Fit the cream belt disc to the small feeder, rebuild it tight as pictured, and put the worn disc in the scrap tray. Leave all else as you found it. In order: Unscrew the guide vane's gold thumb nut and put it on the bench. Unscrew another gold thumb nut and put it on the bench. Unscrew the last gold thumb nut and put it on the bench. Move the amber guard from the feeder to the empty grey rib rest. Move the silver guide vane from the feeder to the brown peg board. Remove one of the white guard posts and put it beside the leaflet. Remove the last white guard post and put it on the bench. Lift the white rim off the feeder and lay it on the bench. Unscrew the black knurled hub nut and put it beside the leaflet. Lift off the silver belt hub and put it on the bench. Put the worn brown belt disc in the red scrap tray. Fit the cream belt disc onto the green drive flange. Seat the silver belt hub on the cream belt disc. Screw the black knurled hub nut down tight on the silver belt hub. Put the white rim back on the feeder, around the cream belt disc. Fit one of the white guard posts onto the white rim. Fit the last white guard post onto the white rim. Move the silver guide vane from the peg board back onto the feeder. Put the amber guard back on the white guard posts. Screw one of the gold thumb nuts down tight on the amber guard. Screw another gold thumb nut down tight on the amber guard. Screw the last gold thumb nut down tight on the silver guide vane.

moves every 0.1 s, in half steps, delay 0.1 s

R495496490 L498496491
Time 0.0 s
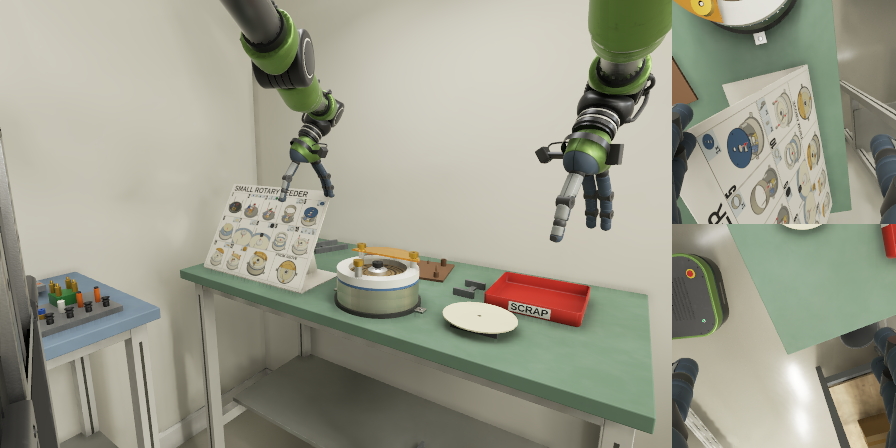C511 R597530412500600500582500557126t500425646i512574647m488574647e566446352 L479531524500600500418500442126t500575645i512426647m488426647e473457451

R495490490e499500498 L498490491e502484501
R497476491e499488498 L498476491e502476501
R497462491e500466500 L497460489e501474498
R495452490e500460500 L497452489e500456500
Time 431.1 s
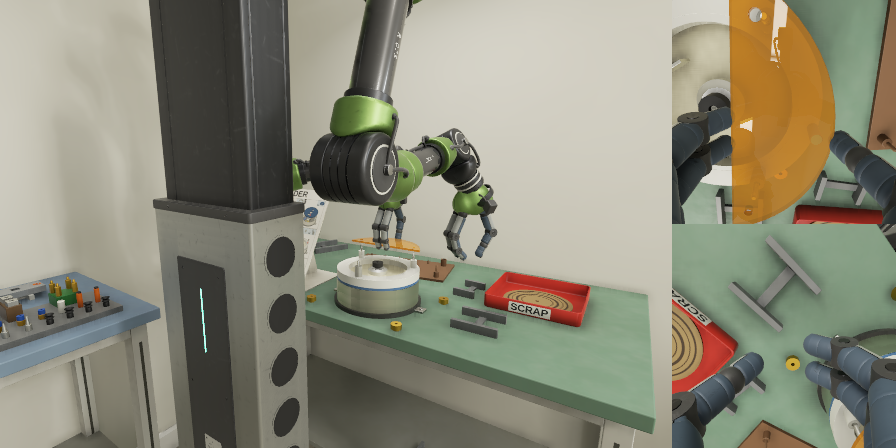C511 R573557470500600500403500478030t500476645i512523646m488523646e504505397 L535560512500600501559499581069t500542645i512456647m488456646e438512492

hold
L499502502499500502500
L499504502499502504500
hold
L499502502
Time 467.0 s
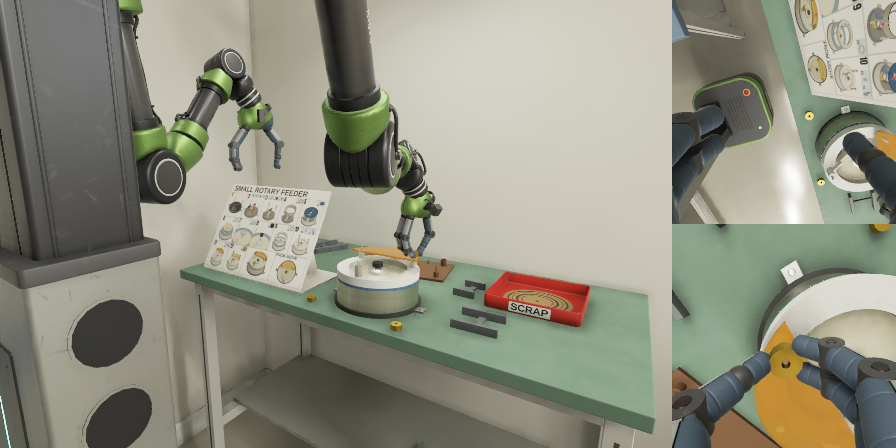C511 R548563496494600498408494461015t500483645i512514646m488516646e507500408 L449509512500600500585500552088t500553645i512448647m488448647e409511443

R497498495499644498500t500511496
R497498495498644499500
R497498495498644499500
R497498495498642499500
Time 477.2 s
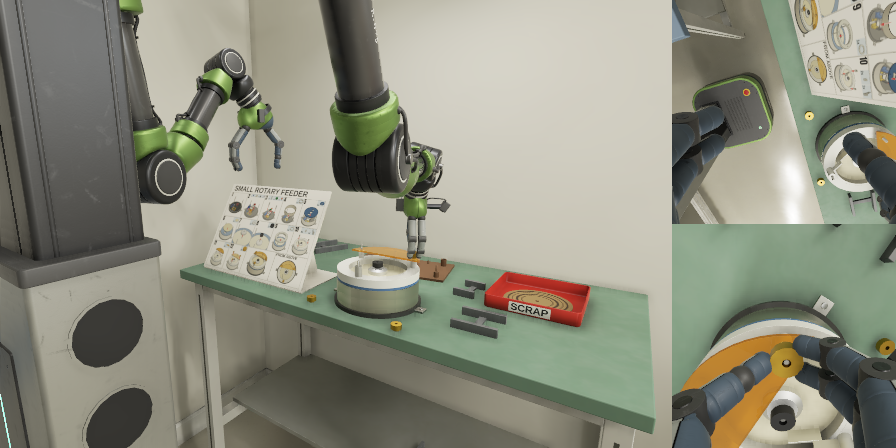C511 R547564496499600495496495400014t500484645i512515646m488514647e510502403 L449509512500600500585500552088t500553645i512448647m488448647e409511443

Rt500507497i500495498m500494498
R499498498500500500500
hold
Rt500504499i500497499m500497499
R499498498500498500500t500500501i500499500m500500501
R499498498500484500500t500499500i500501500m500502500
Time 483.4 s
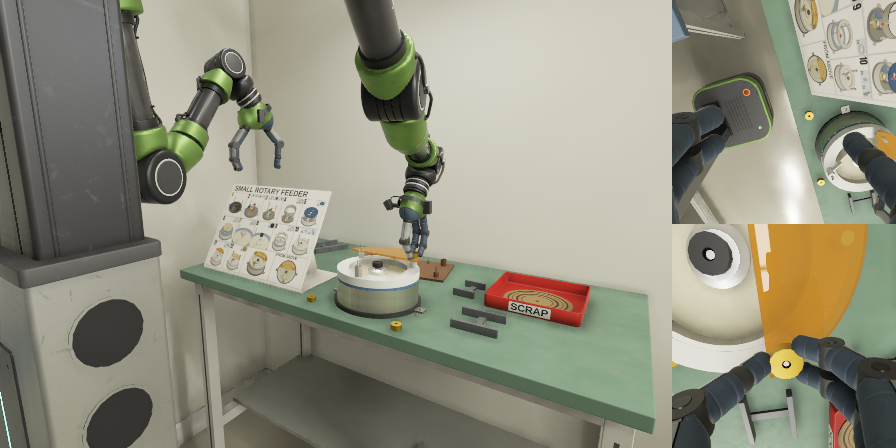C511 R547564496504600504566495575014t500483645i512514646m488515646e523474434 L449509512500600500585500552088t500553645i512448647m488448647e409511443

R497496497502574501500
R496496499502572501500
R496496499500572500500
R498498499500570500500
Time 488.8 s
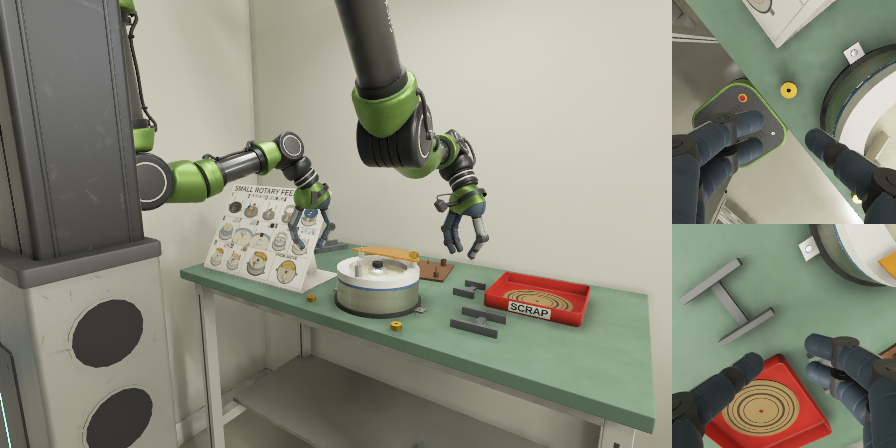C511 R573558476501600507445495584030t500476645i512524647m488523647e520493414 L482560498495600499598505519031t500525646i512477646m488477647e407512434

R524498449490368497500 L499588498
R528500454495368496500 L499588498
R533500460497372495500 L499586498
R532498464499376496500 L499584498
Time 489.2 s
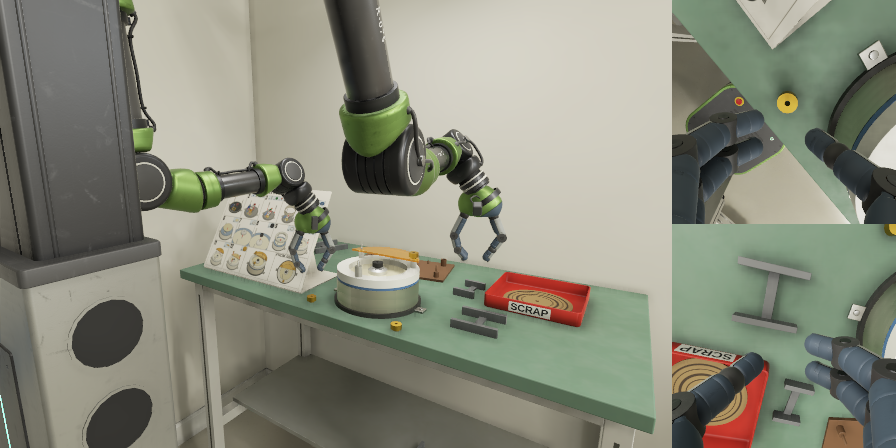C511 R577558468498600500403498522030t500476645i512524647m488523647e515502400 L482575498495600499598505519031t500525646i512477646m488477647e407512434

R528498471501400496500 L499568498
R518498482501438496500 L499542498
hold
hold
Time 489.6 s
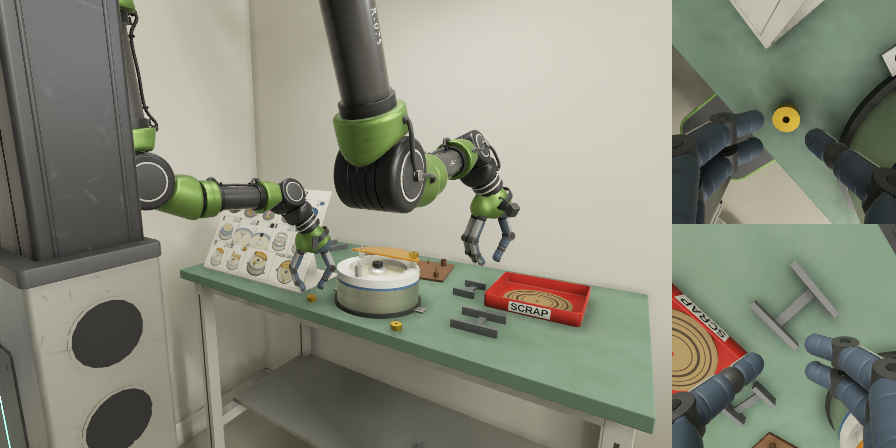C511 R581558464500600500405500470030t500476645i512524647m488523647e512506390 L482585498495600499598505519031t500525646i512477646m488477647e408512434

hold
hold
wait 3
R496498499
hold
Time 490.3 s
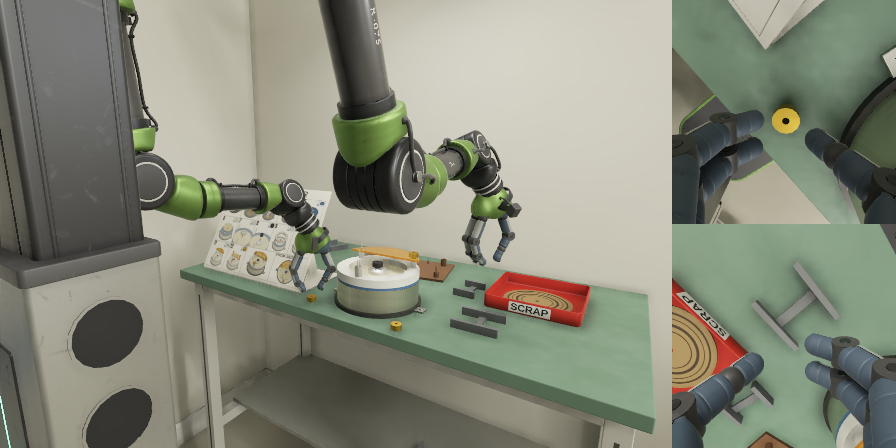C511 R581558463501600500405501469030t500476645i512524647m488523647e512507389 L482586498495600499598505519031t500525646i512477646m488477647e408512434

hold
hold
L499512502
L501526502
L501538502
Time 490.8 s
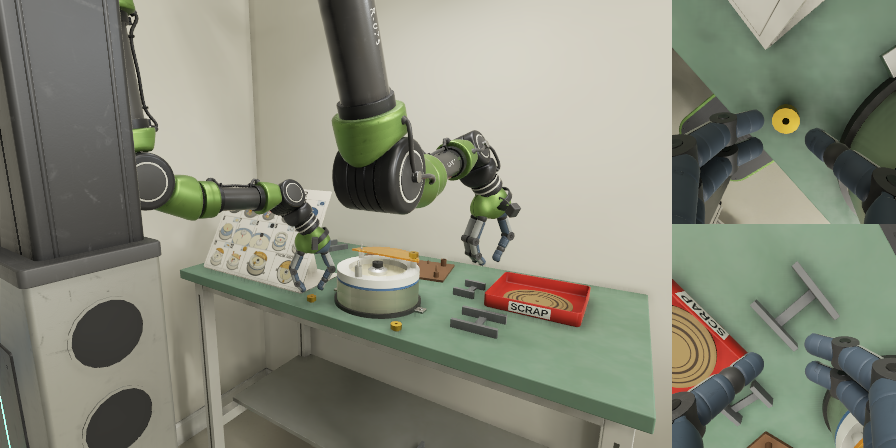C511 R581558464501600500405501469030t500476645i512524647m488523647e512507389 L482586498495600499598505519031t500525646i512477646m488477647e408512434

L501540502
L500528500
hold
hold
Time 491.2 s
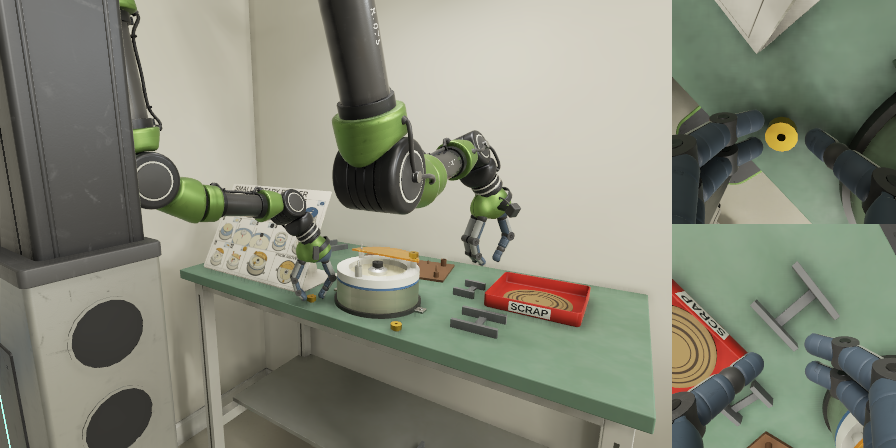C511 R581558464501600500405501469030t500476645i512524647m488523647e512507389 L483592499495600499598505519031t500525646i512477646m488477647e410512436

hold
Lt500495500i500504500m500504500
Lt500494500i500505500m500505500
Lt500494500i500505500m500505500
Lt500494500i500505500m500505500
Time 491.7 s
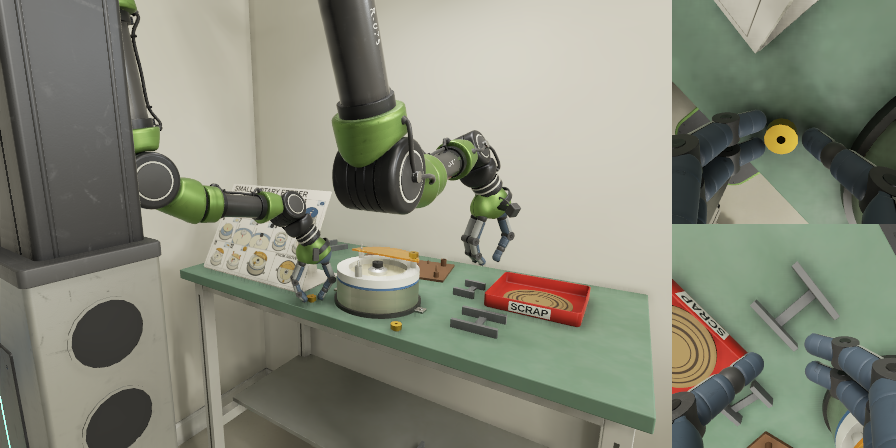C511 R581558464501600500405501469030t500476645i512524647m488523647e512507389 L483593498495600499598505519024t500521646i512479647m488480647e410512436

Lt500494500i500505500m500505500
Lt500499500i500505500m500501500
Li500502500
Lt500492497i500504499m500507498
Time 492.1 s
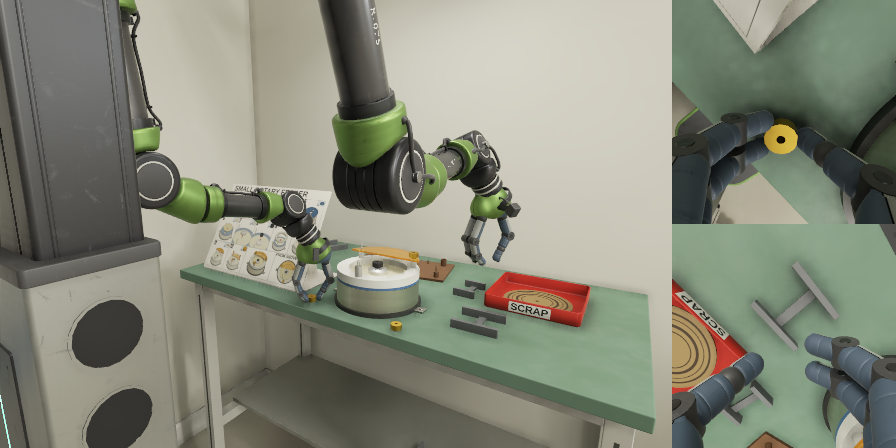C511 R581558464501600500405501469030t500476645i512524647m488523647e512507389 L483593499495600499598505519017t500517646i512484647m488482647e410512436

Lt500485494i500508497m500512496
hold
L498496499i500509496
L498476499i500510496m500512496
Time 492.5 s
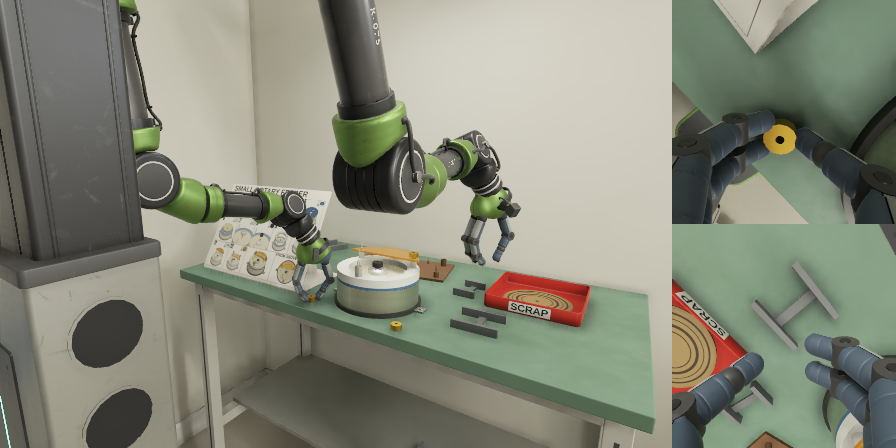C511 R581558464501600500405501469030t500476645i512524647m488523647e512507389 L483593499495600499598505519015t500515645i512485647m488483647e410512436

L498450499t500487495
L499422498m500513495
L501402498
L507390504t500486494i500510496
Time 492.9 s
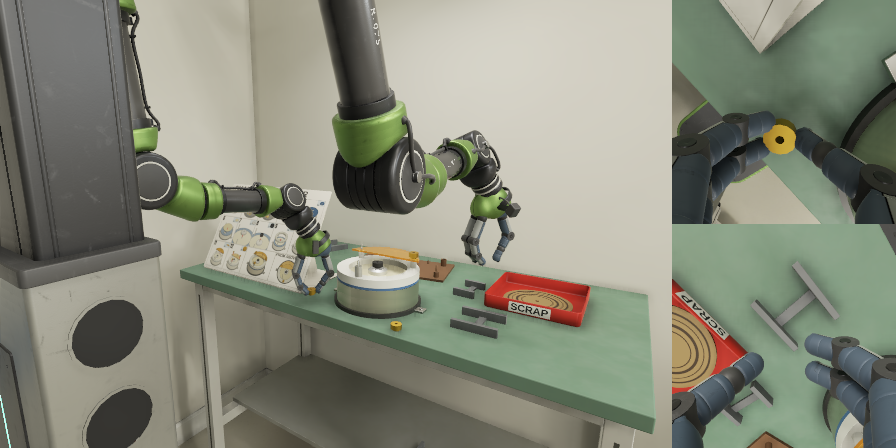C511 R581558464501600500405501469030t500476645i512524647m488523647e512507389 L482586499495600499598505519014t500515645i512485646m488483647e408512435

L519384512t500485494i500512496m500514495
L546392528498498499500t500483493i500513495m500515495
L572402545498494499500
L599418561498490499500m500515494
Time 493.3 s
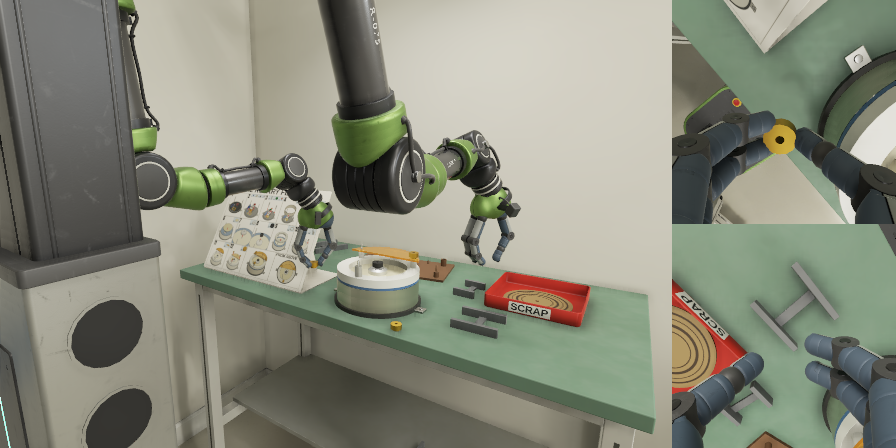C511 R581558463501600500405501469030t500476645i512524647m488523647e512507389 L485568500496600499598505519014t500515645i512485646m488483647e410512436

L613432569499488502500
L619440571499488502500
L613446567500488500500
L592466555
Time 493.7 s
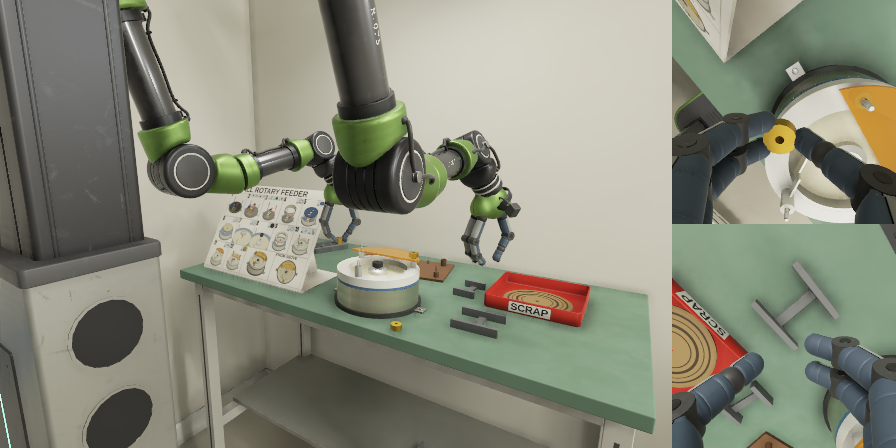C511 R581558464501600500405501469030t500476645i512524647m488523647e512507389 L503556512495600498597505525013t500515645i512485646m488484647e425508450

L563486540502494499500
L534500520
L514500508
hold
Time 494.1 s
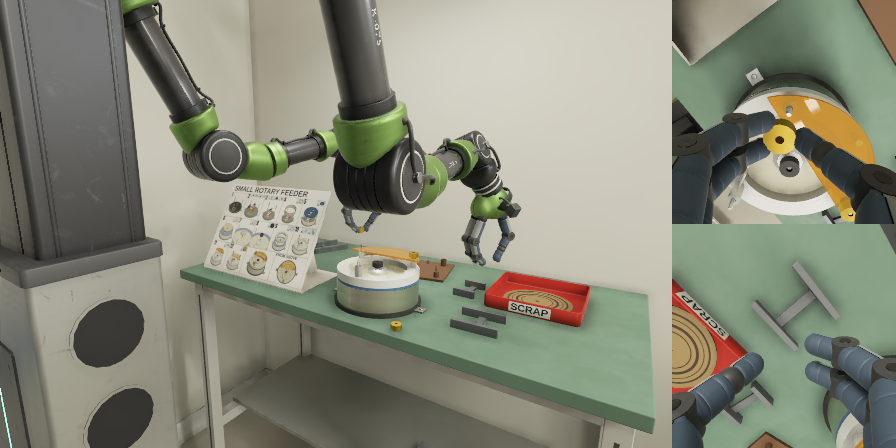C511 R581558464501600500405501469030t500476645i512524647m488523647e511507389 L516552520495600498595506529013t500515645i512485646m488484647e437502459

hold
hold
hold
L499510498
L499520498
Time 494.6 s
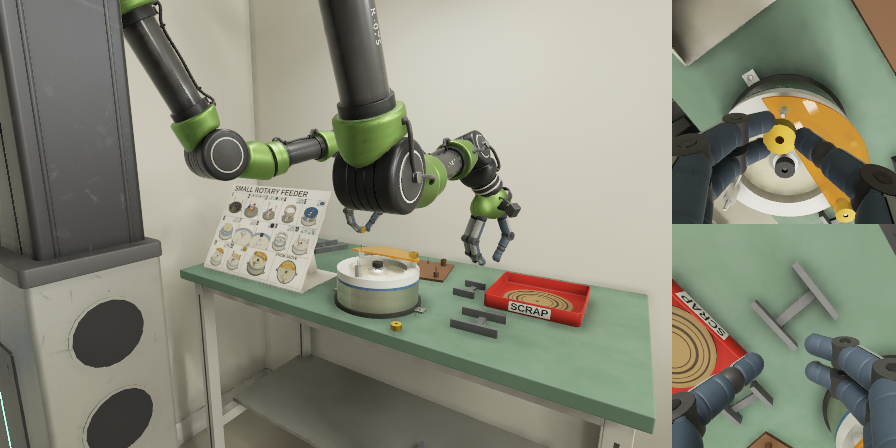C511 R581558464501600500405501469030t500476645i512524647m488523647e511507389 L517552520495600499595505529013t500515645i512485646m488484647e437502459

L497528497
L497528497
L498526499
L498522499
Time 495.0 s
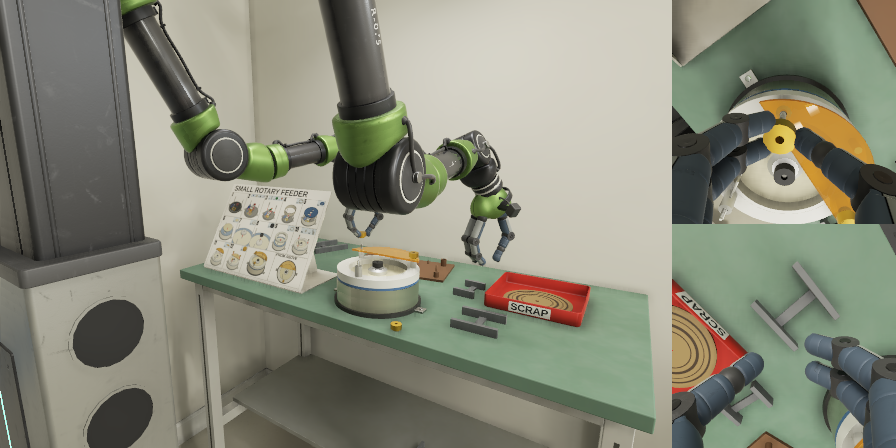C511 R581558464501600500405501469030t500476645i512524647m488523647e511507389 L517556520495600499595505529013t500515645i512485646m488484647e437502459

L498516499
L499514498
L499512498
L499510498
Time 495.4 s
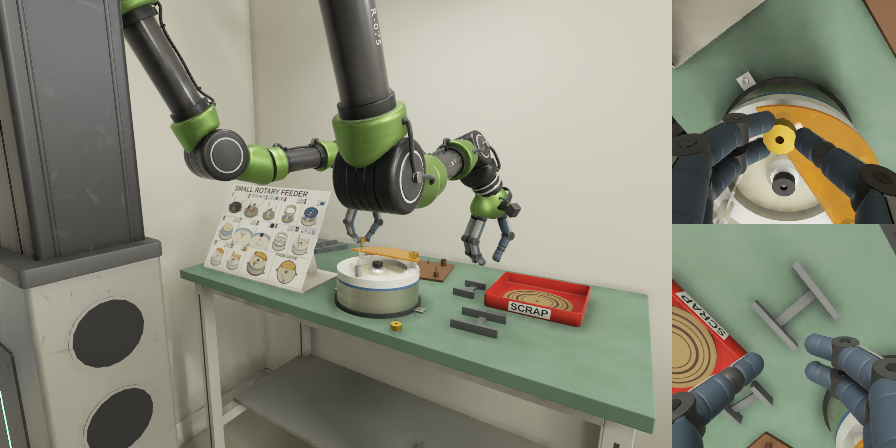C511 R581558464501600500405501469030t500476645i512524647m488523647e511507389 L517560520495600499595505529013t500515645i512485646m488484647e437502459

L498506499
hold
hold
hold
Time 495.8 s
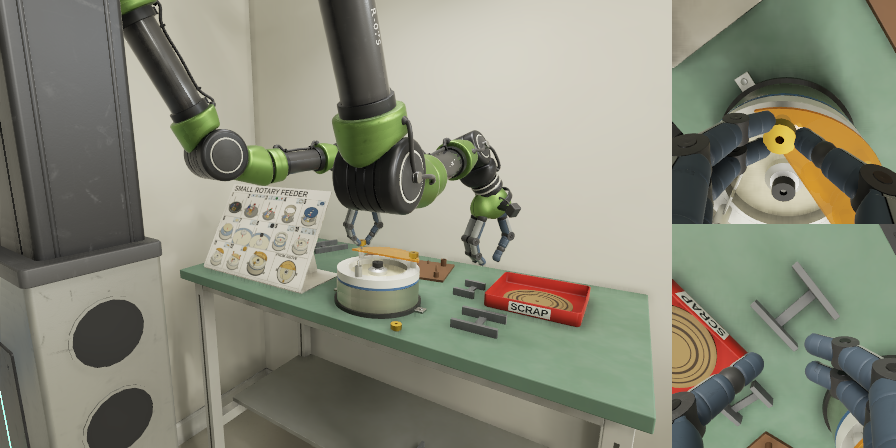C511 R581558464501600500405501469030t500476645i512524647m488523647e511507389 L517562520495600499595505529013t500515645i512485646m488484647e437502459

L497504497500494500500
L497508497499490502500
L497510497
hold
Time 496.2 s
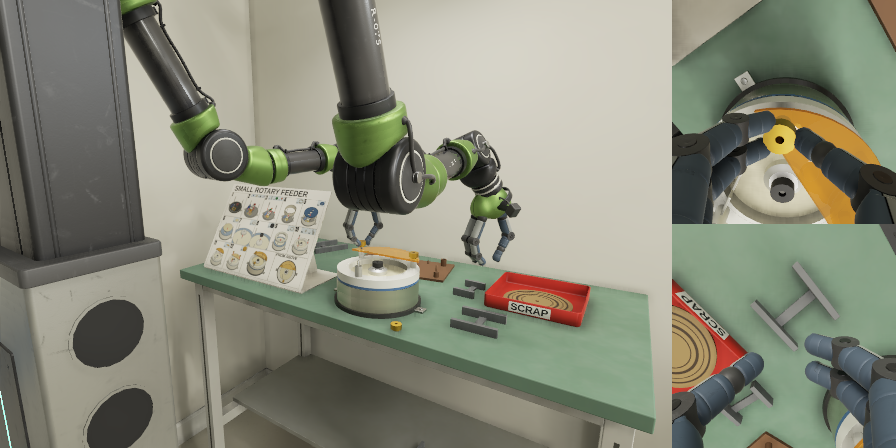C511 R581558464501600500405501469030t500476645i512524647m488523647e511507389 L517562520495600498595505532013t500515645i512485646m488484647e437502459

hold
hold
L497500497500522500500t500486494i500512495m500513495
L497500497500550500500t500487495i500511495m500512495
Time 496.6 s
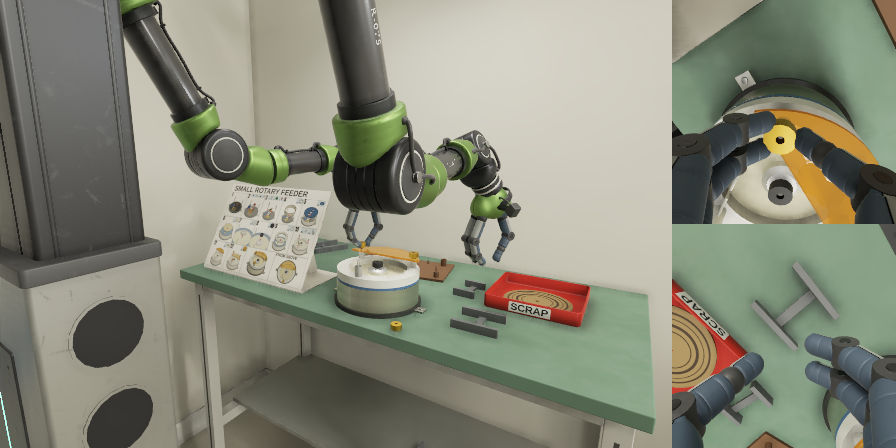C511 R581558464501600500405501469030t500476645i512524647m488523647e511507389 L517563520494600498594506533013t500515645i512485646m488484646e437502459

L497500497498588499500t500488496i500510496m500511496
L497502495498616499500t500488496
L497500495498634499500t500488496i500509497m500509497
L495500494499642498500i500508497
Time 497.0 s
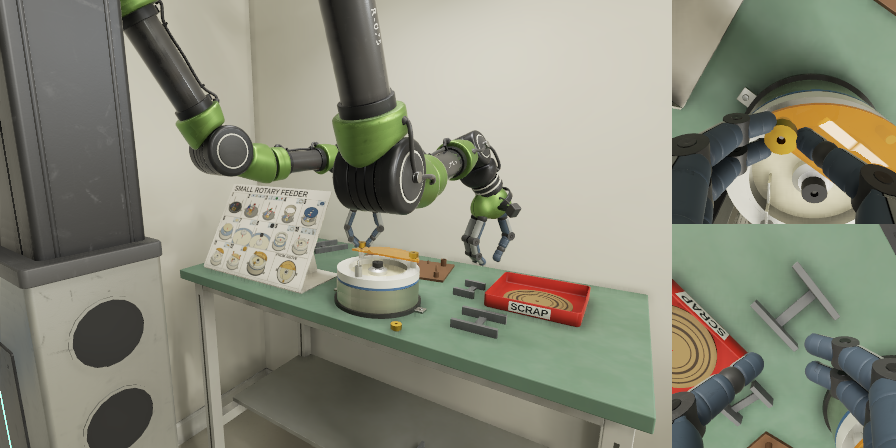C511 R581558463501600500405501469030t500476645i512524647m488523647e511507389 L517563520493600501598507484014t500516646i512486646m488484646e439500462

L495500496499644498500t500489496
L495500496498644499500
L494500498498644499500
L494500498498644501500
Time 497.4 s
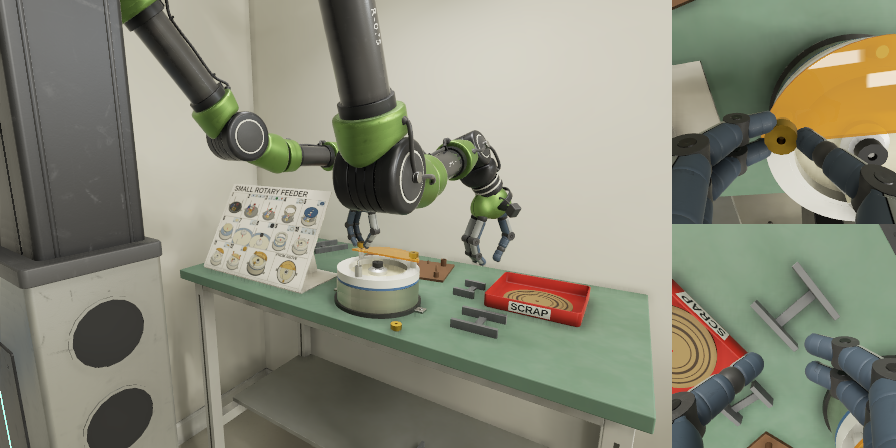C511 R581558463501600500405501469030t500476645i512524647m488523647e511507389 L516563519497600506555506417014t500516646i512486646m488484646e446493470

L494500498498644501500
L494500500499644502500
L494500500499644502500
L494500500499644502500
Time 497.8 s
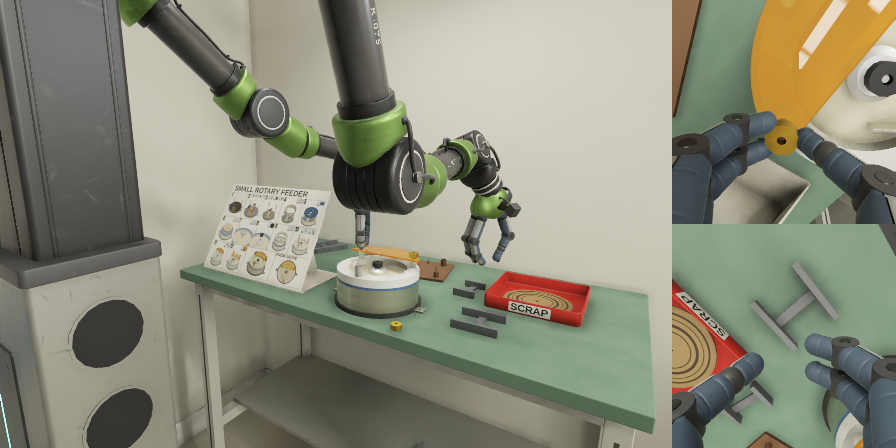C511 R581558463501600500405501469030t500476645i512524647m488523647e511507389 L516563519502600506475506403014t500516646i512486646m488485646e456481478

L493500502499644502500
L493500502501646502500
L493500502502646501500i500506498m500507498
L495500503502646501500
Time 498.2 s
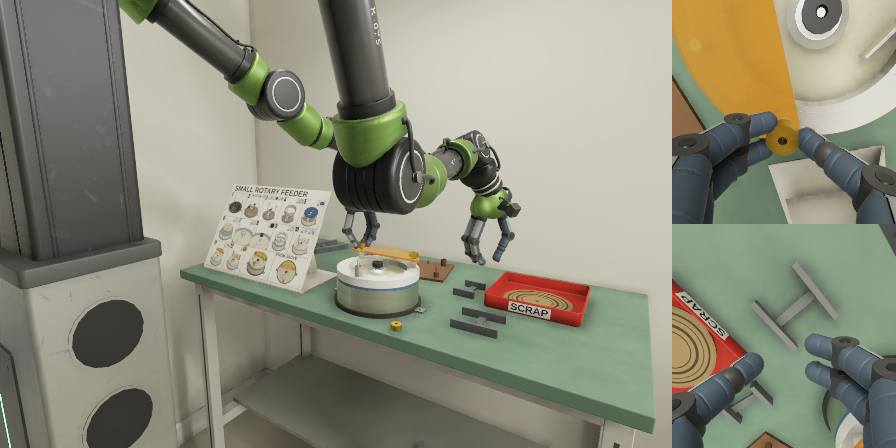C511 R581558463501600500405501469030t500476645i512524647m488523647e511507389 L516563519506600502412506453014t500517646i512487645m488485646e465471479

L495500503502644501500
L497500503504644501500
L497500503504644501500
L499500504504646499500
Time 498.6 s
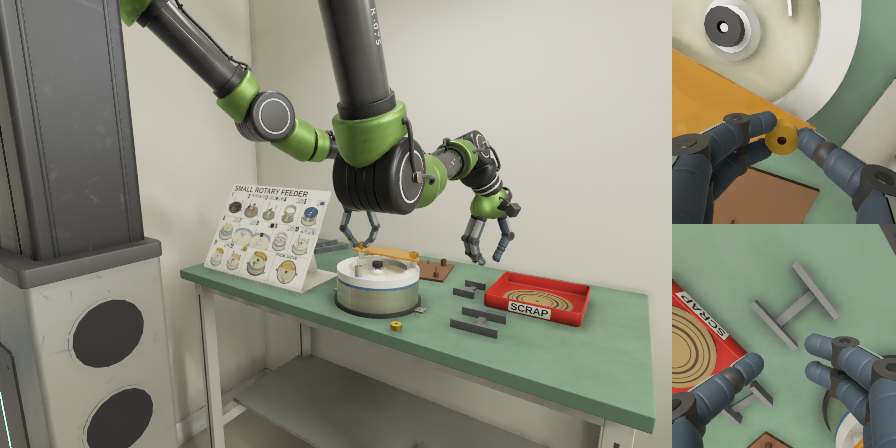C511 R581558464501600500405501469030t500476645i512524647m488523647e512507389 L516563520506600497406507533014t500517646i512486646m488485646e460483469

L499500502502646499500
L499500502502646499500
L502502501504644499500
L502502501504644499500
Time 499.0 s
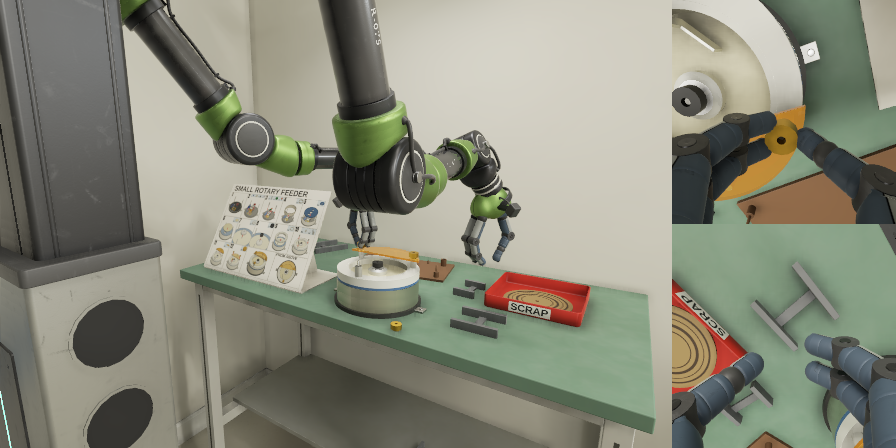C511 R581558464501600500405501469030t500476645i512524647m488523647e512507389 L516563520502600493462507592014t500516646i512486646m488484646e451494461

L501500498503644497500
L501500498503638497500
L500500500503598497500
L500500500503554497500
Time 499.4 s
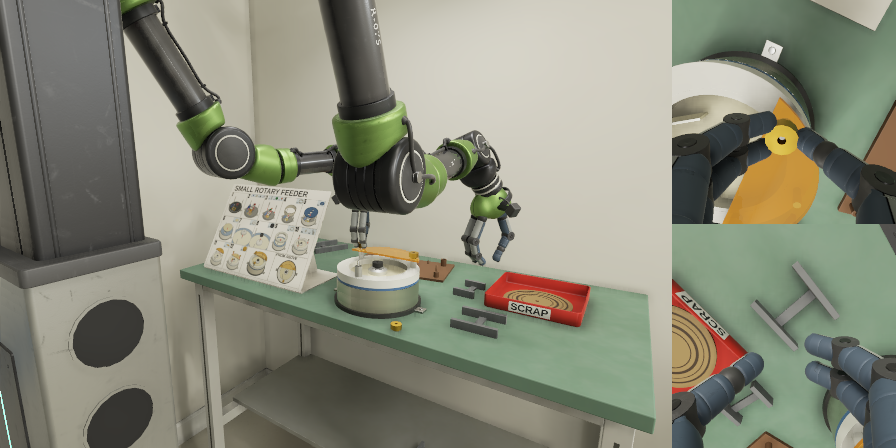C511 R581558464501600500405501469030t500476645i512524647m488523647e512507389 L516563520497600494540507591014t500516646i512486646m488485646e441501457

hold
hold
hold
hold
L498500499500498500500t500494499i500504499m500504499
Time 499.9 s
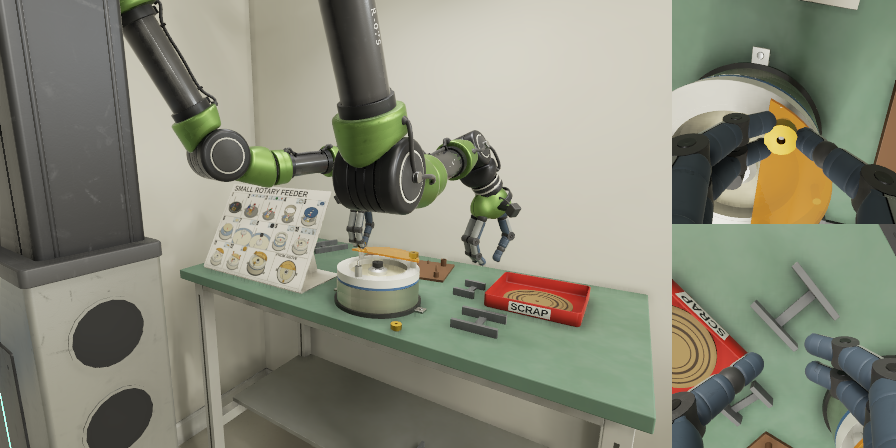C511 R581558463501600500405501469030t500476645i512524647m488523647e511507389 L516563520497600495553506584014t500516645i512486646m488484647e439502456

L498498499500492500500t500501500i500501500m500501500
L498498499500474500500t500502500i500499500m500499500
L498498499500450500500t500503500i500497500m500497500
L496500499500414500500t500503500i500496500m500496500
